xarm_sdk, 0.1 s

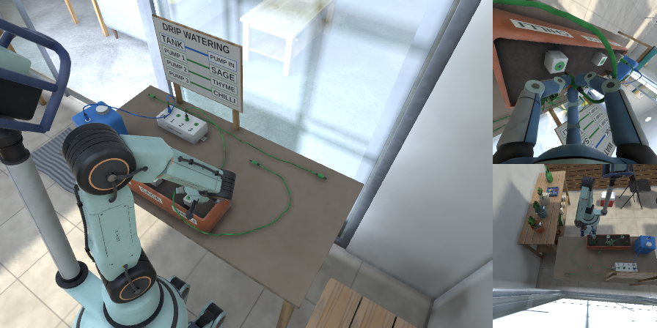R 278 73 963, 11 67 -74, 16 72 68, 10, tips 0 -16 147, 13 1 144, -11 2 143. Base. Camera -136 -432 1855, 53 35 -77, 55 -83 0
arm.set_servo_cartesian([278.4, 72.9, 962.9, 137.4, -1.6, 168.8])
arm.set_gripper_position(62)
arm.move_thumb(0.0, -15.7, 146.7)
arm.move_index(12.9, 0.9, 144.1)
arm.move_middle(-10.8, 1.9, 143.4)
base.move(0.0, 0.0, 0.0)

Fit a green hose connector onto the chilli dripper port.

arm.set_servo_cartesian([277.5, 70.8, 957.9, 137.4, -1.6, 168.8])
arm.set_gripper_position(0)
arm.move_thumb(0.0, -12.7, 145.4)
arm.move_index(-4.6, -2.0, 134.9)
arm.move_middle(5.4, -2.1, 133.8)
base.move(0.0, -0.1, 0.0)
